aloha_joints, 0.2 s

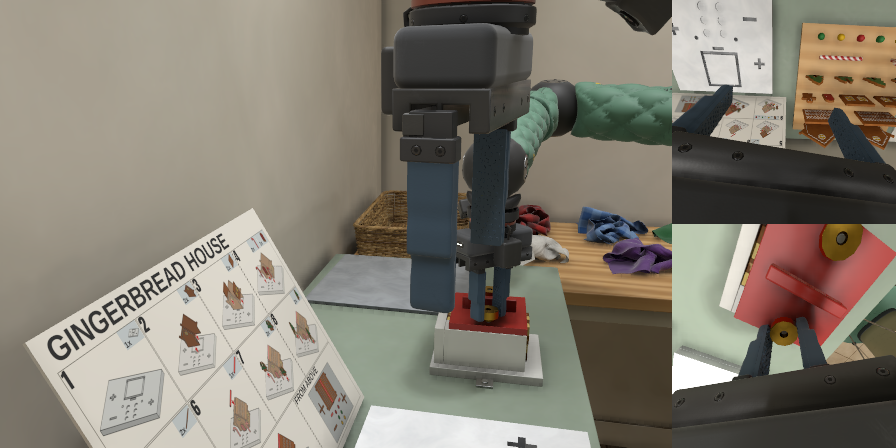R joints 93 20 -95 113 -89 85 131, 608 112 100, 0 0 -100, -62 -79 0, 29. L joints 29 105 -12 114 109 -100 21, 519 631 347, 0 0 -100, 0 100 0, 110. Torso joints 622. Base. Camera 436 968 453, 42 -87 -25, -90 -43 -2
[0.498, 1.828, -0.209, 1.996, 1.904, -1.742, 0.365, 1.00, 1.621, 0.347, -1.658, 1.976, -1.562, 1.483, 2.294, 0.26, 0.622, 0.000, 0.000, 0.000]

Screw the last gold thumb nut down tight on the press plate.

[0.503, 1.829, -0.219, 1.998, 1.901, -1.736, 0.365, 1.00, 1.621, 0.346, -1.666, 1.974, -1.564, 1.477, 2.712, 0.18, 0.625, 0.000, 0.000, 0.000]
